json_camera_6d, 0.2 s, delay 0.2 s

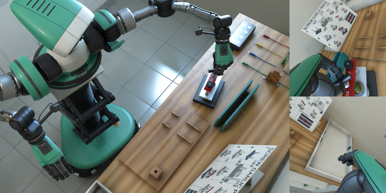R -300 226 1095, 2 50 86, 65 65 -39, 96, tips 15 -12 123, 21 106 124, 4 106 125, -13 107 122, -28 104 102. L 321 -117 1389, 1 52 85, -11 -85 52, 11, tips 15 -31 124, 24 -57 125, 7 -56 125, -10 -43 56, -22 -42 51. Base. Camera 2223, -2 -50 -86
{"right": {"position": [-0.300, 0.226, 1.095], "rotation": [0.759, -0.568, 0.318, 0.651, 0.651, -0.392], "gripper": 0.096, "thumb": [0.015, -0.012, 0.123], "index": [0.021, 0.106, 0.124], "middle": [0.004, 0.106, 0.125], "ring": [-0.013, 0.107, 0.122], "little": [-0.028, 0.104, 0.102]}, "left": {"position": [0.321, -0.117, 1.389], "rotation": [-0.994, 0.100, -0.050, -0.111, -0.848, 0.518], "gripper": 0.011, "thumb": [0.015, -0.031, 0.124], "index": [0.024, -0.057, 0.125], "middle": [0.007, -0.056, 0.125], "ring": [-0.010, -0.043, 0.056], "little": [-0.022, -0.042, 0.051]}, "base": [0.000, 0.000, 0.000]}

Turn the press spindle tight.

{"right": {"position": [-0.301, 0.227, 1.095], "rotation": [0.759, -0.568, 0.317, 0.651, 0.650, -0.392], "gripper": 0.096, "thumb": [0.015, -0.012, 0.123], "index": [0.021, 0.106, 0.124], "middle": [0.004, 0.106, 0.125], "ring": [-0.013, 0.107, 0.122], "little": [-0.028, 0.104, 0.102]}, "left": {"position": [0.320, -0.116, 1.389], "rotation": [-0.994, 0.102, -0.051, -0.113, -0.849, 0.516], "gripper": 0.015, "thumb": [0.015, -0.028, 0.125], "index": [0.024, -0.059, 0.125], "middle": [0.006, -0.059, 0.125], "ring": [-0.010, -0.042, 0.056], "little": [-0.021, -0.042, 0.051]}, "base": [0.000, 0.000, 0.000]}
